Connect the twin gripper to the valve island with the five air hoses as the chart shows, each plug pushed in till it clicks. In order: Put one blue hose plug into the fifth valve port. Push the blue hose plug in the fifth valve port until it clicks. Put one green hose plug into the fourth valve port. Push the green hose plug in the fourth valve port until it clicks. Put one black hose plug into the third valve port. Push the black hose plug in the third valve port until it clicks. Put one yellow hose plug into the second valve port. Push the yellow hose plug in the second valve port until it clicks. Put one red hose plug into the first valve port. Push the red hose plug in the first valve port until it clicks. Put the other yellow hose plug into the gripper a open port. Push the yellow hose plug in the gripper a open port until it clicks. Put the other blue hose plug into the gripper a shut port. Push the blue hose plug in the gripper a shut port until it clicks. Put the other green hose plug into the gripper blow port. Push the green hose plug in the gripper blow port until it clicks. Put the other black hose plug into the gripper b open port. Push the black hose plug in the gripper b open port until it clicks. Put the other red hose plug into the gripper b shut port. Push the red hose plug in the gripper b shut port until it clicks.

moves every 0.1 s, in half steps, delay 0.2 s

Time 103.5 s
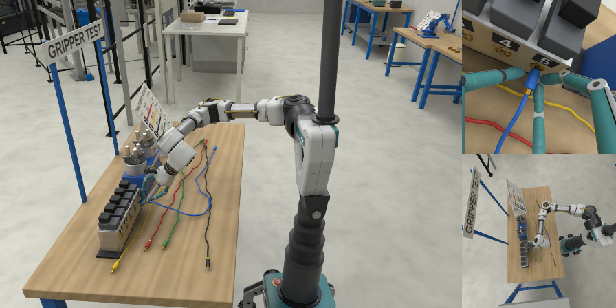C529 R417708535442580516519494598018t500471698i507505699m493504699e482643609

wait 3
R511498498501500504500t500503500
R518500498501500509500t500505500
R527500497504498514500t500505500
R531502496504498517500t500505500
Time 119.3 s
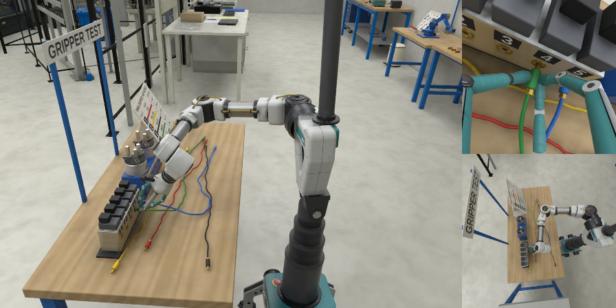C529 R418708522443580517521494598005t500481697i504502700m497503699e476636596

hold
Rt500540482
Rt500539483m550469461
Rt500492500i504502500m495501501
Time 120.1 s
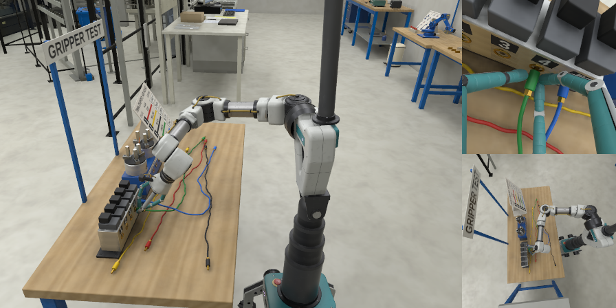C529 R416708522442580517521494598015t500473696i506503700m494504700e476636596

Rt500507501
Rt500507500
hold
hold
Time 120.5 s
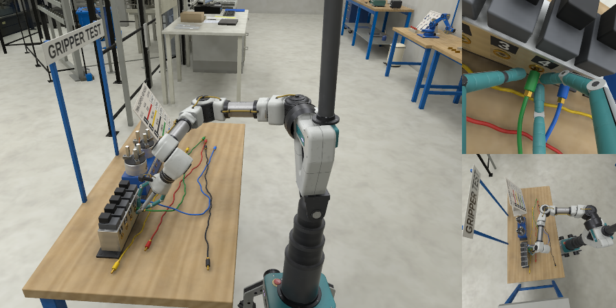C529 R416708522442580517521494598016t500474697i508504700m493504700e476636596

hold
R511498498502498506500t500500503
R521498498502498511500
R529500497504496514500t500501502
R534500497504496517500t500505500
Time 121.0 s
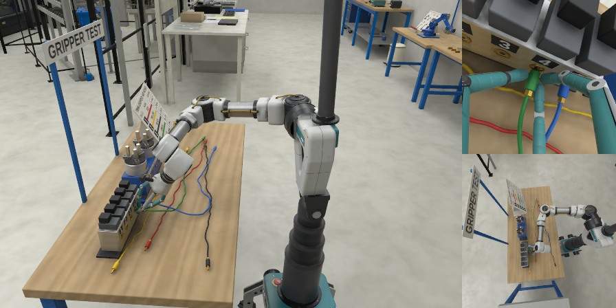C529 R417708522441579517521494598014t500476699i508504700m493504700e476636596

R533502495504496517500t500506500e499498498
R530502494504496517500t500502500
R523502494506496516500t500505498i493496497m507496497
R518502495506496516500t500511496i487493494m513493494
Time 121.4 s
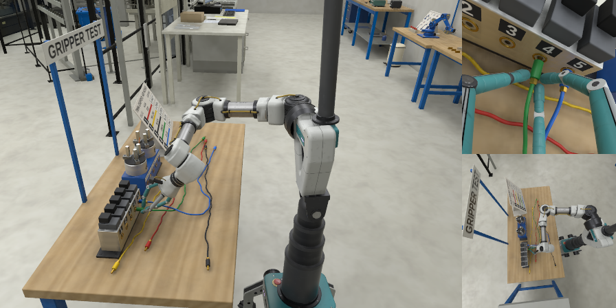C529 R421708522434573518519494598012t500480700i508504700m493504700e476636596

R513500494504498514500t500513496i484491493m516491493
R512500492503498512500t500499501i502503501m497502501
R510498493501498509500t500501500i499501500m502499500
Rt500506498i491497497m509495496
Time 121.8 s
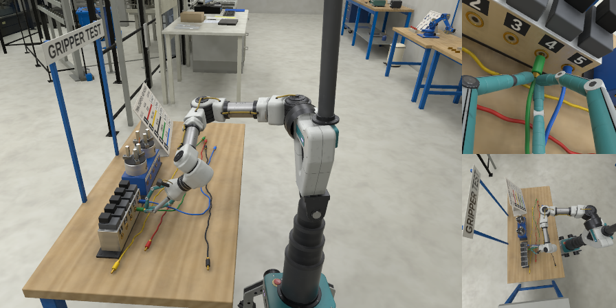C529 R423708522427566518518493598002t500485698i503500698m496502698e476636595

R503498498t500511496i484492493m516491493
Rt500511496i484493493m517491492
R494498499m515491493
R487496502
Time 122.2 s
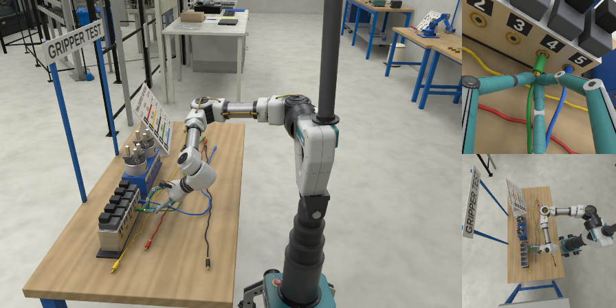C529 R424708521425564518517493598001t500486698i503499698m497502698e476636594

R478496503
R472494504
R466494506
R461494507
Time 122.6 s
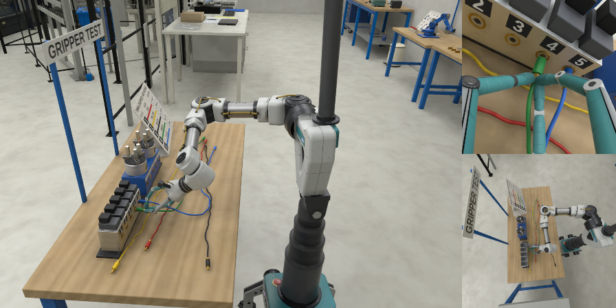C529 R422708521425564517517493598001t500487698i503500697m496503698e476636594

R458494509
R453494509
hold
Rt500507499
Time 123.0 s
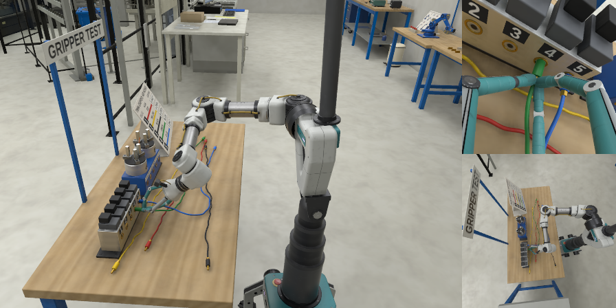C529 R420708521426565517516493598000t500490696i500500696m494503699e476636595

R472498509
R481498508
R493500504
R503500501
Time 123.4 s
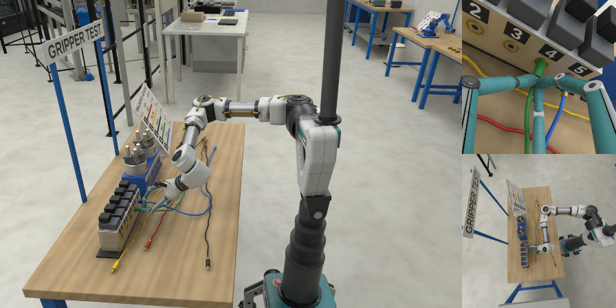C529 R420708521426565516515493599000t500490696i500500696m494503699e476636595

R511502498
R517502496
R517502496
hold
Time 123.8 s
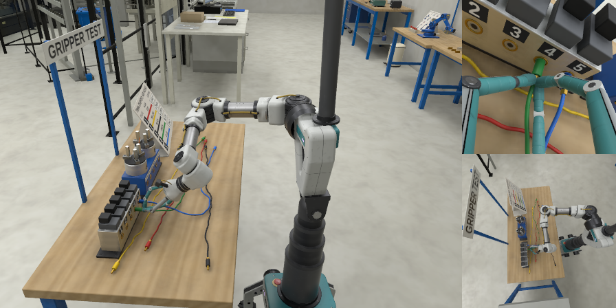C529 R421708521425564517517494598000t500490697i500499696m494503699e476636595

hold
R508500497502500499500
hold
hold
Rt500492502i507506503m498502501
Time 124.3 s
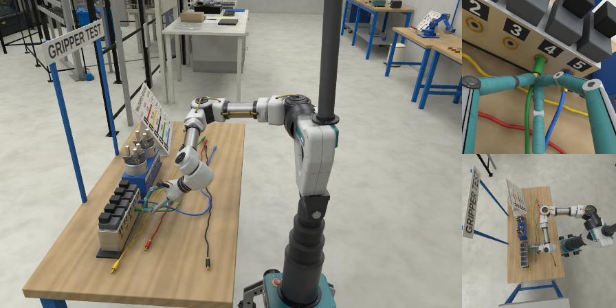C529 R421708521425563518518493598000t500489697i501498696m495502699e476637594

hold
hold
Rt500493501
Rt500494500
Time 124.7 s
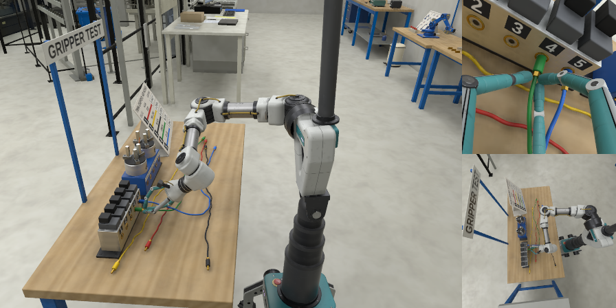C529 R422708521425564518517493598009t500482699i507503699m493504700e476637594

Rt500494500
Rt500494500
Rt500496500
hold
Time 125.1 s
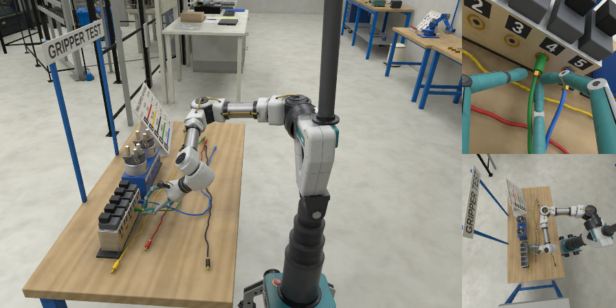C529 R422708521425564518517493598015t500474699i508504699m493504700e476637594

hold
R508486497
R512470497
R527452497500492500500
R537442497502484499500
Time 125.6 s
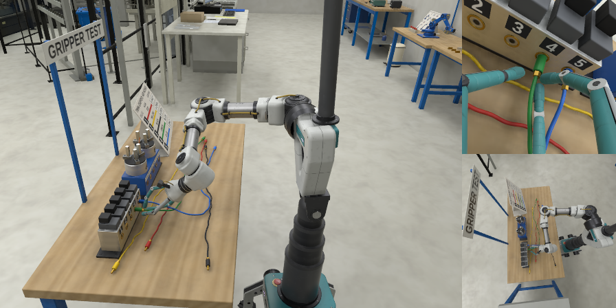C529 R422708521425564518517493598017t500471699i508504699m493504700e476636594

R540446495502472496500
R538458492504464495500
R525476491506458494500
R513490491504454492500
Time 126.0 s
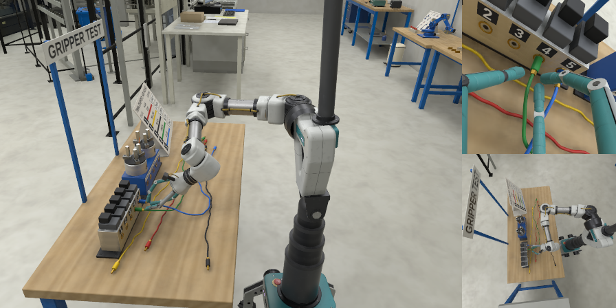C529 R427700520424564512509492599017t500471699i508504699m493504700e476631598

R503498491504454492500
R502502489504454492500
R500502486504454492500
R500504486504452492500
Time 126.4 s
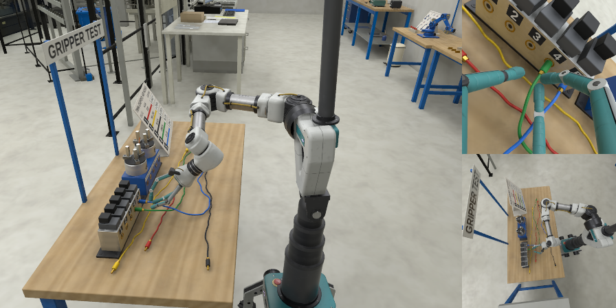C529 R430698518426567495484490598017t500471699i508504699m493504700e480627608

R497504485503452493500e531482554
R498504487503452493500
R498504487503452493500
R497504485504452492500
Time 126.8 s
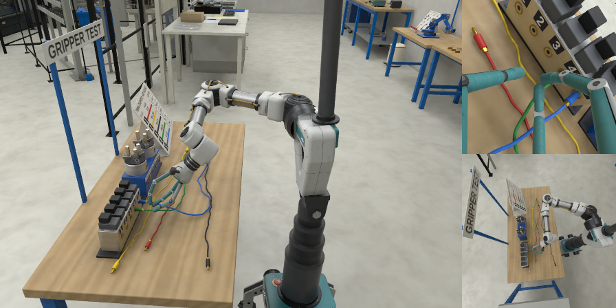C529 R430699515433571478457488590017t500471699i508504699m493504700e485625617

R497504485504452492500
R494502484503454493500
R496502483503454493500
R496504483503454493500
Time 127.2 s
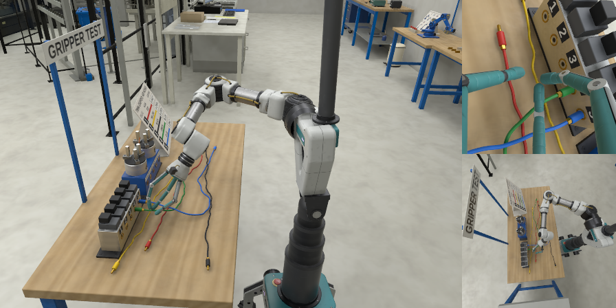C529 R430700512445574462434488574018t500471699i508504699m493504700e488622622

R494504484503452493500
R494504484504452495500
R494502484504454495500
R496502483504458495500
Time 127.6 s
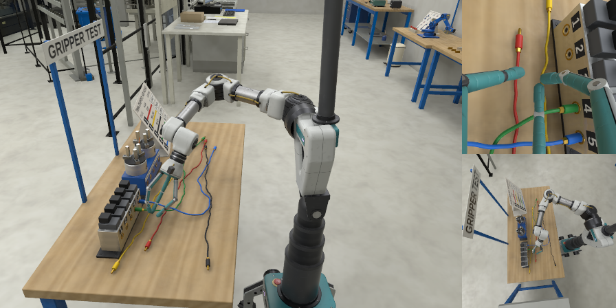C529 R430702508460578451416490553018t500471699i508504699m493504700e489621624

R497500485502466496500
R499502488501474497500
hold
hold
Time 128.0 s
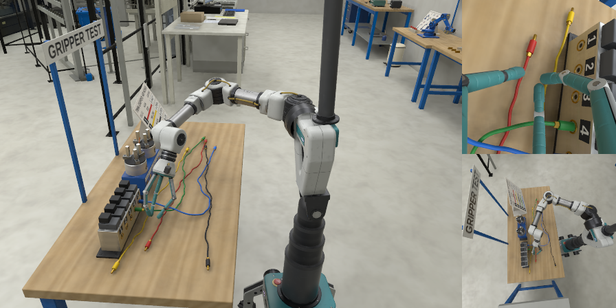C529 R430702506475580445405492531018t500471699i508504699m493504700e488626623

hold
hold
hold
R501506483
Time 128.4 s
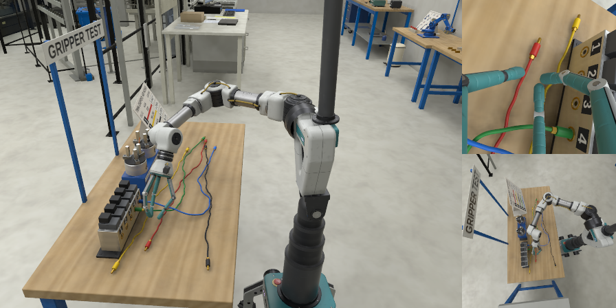C529 R430703505479580443403493525018t500471699i508504699m493504700e488628622

R497516466
R492532441502498499500e470514451
R487546422e462520432
R486552418
R487554427
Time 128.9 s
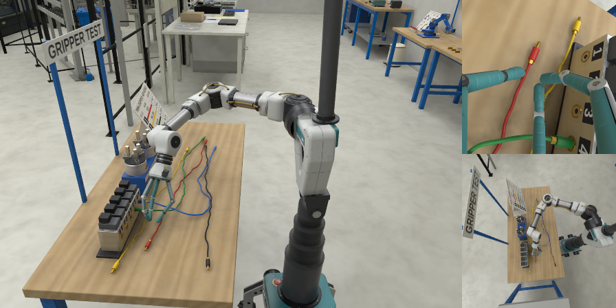C529 R429705500480580443403493525018t500471699i508504699m493504700e485629618

R493550450
R497546471
R498536487
R502528496
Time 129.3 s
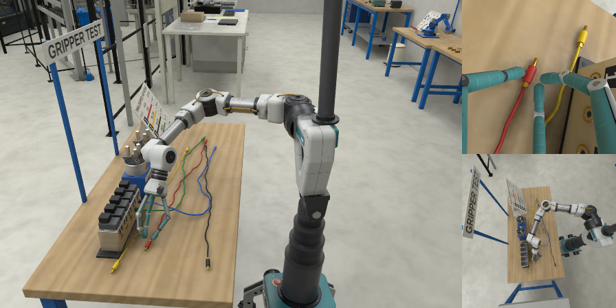C529 R427715488481580444403494524018t500471699i508504699m493504700e480633606

hold
R502506499m498500500
R502506499m496501500
Rt500499501m494501501
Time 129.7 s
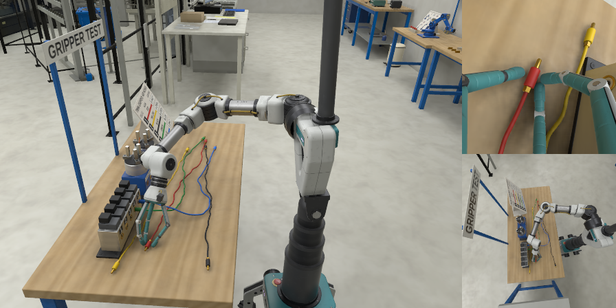C529 R427720487480580443403493524016t500471699i508504699m495504699e479636604

Rm492501501
Rm491500502
Rt500505500i496498500m502498501
Rm502499501
Ri496498500m503499501
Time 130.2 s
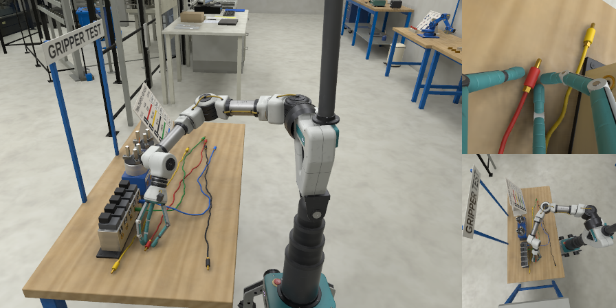C529 R427719487480580443403493524017t500471700i508504699m493504698e479637604

Rt500505500i496499500m503498500
Rt500505500
Rt500505500
Rt500503499i494497497m504497498
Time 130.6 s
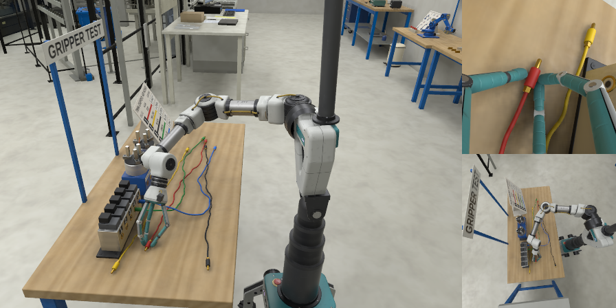C529 R427720487480580443403494524011t500476700i505502700m495503700e479637604

Rt500511497i484492493m514492494
Rt500518494i475487487m523487488
Rt500521493i472485485m526486486
hold
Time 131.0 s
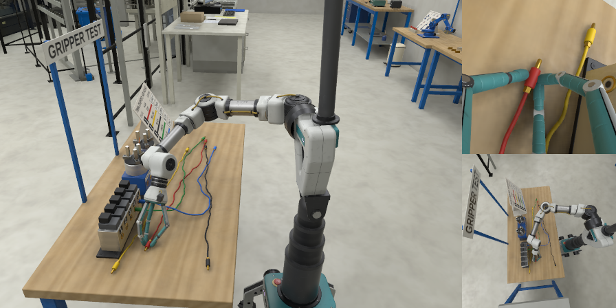C529 R427720487480580443403494524008t500478699i504501700m496502699e479637604

Rt500519494
R501496497m525486487
R503486493
R505474482500498500500
R507462471500496500500t500512497i480490491m518490492
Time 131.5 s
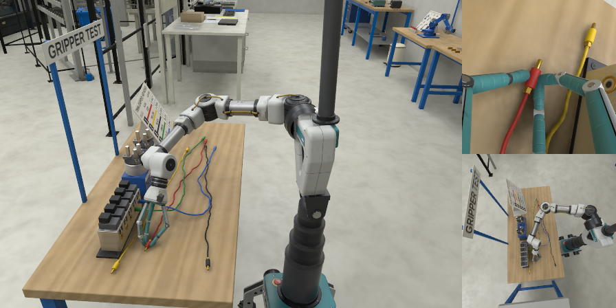C529 R427720487480580443403493524006t500479698i504501700m497502699e479637604

R511464455500492500500
R513476436500488500500
R514490428500484500500m518490491
R514498431500482500500
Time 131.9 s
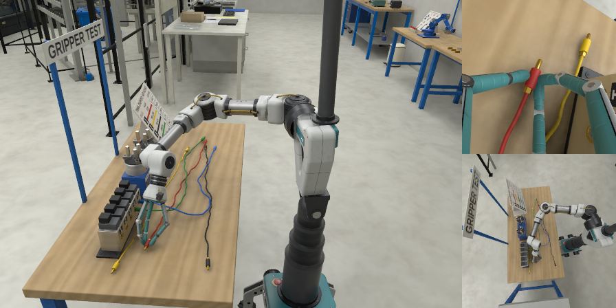C529 R427715483482580443403493522007t500479698i504501700m496502699e478635602

R511504445498486501500e490516456
R508510461e493514468
R506516477
R504522488
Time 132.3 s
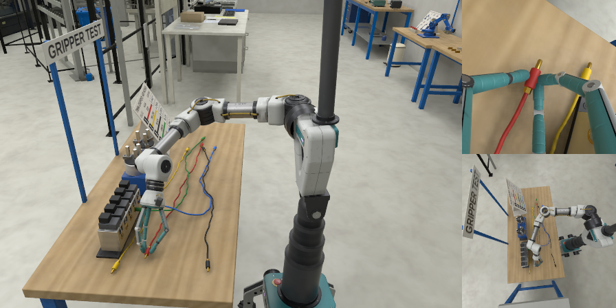C529 R430715471487580441401494513007t500479698i504501700m496502699e475637593

R504520495
R503512498
hold
hold
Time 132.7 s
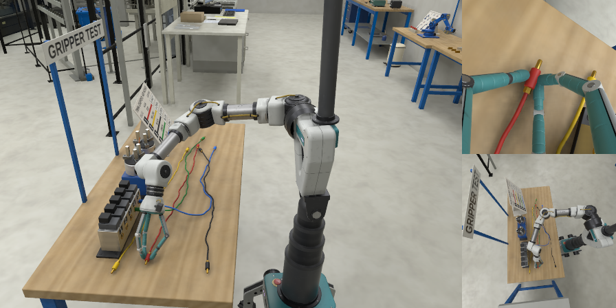C529 R430718469488580441401494512007t500479698i504501700m496502699e475639590

hold
Rt500492500i504503500m497503500
hold
Rt500492500
Rt500497500
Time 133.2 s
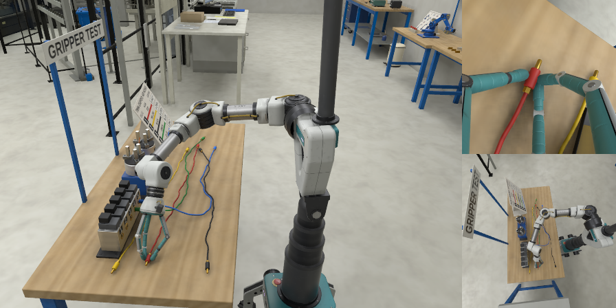C529 R430719469488580441401493512014t500473698i506503700m494503699e475639590

Rt500500501
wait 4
R502484499
R502468499
R507444500
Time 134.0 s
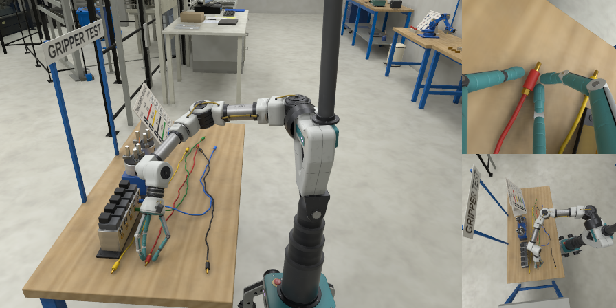C529 R430719469488580441401493512018t500471699i508504700m493505699e475639590

R518432502501498502500
R544430509503496501500
R572438514503492501500
R598446521502492499500
